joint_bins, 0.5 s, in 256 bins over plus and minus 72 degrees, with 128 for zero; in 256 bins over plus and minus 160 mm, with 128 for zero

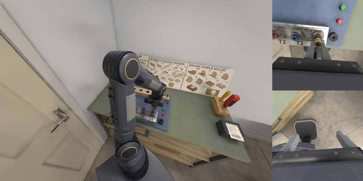R joints 9 4 14 94 -21 85 8, 391 -279 1197, 0 0 -100, 0 -100 0, 110. L joints -15 13 -30 119 -18 47 33, 361 302 1010, 0 0 -100, 58 -82 0, 17. Torso joints 581. Base. Head 54 45. Camera 20 65 1597, 42 57 -71, 80 -59 0

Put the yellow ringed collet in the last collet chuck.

128 128 128 128 128 128 128 255 129 130 128 129 129 125 127 0 128 128 128 128 128 128
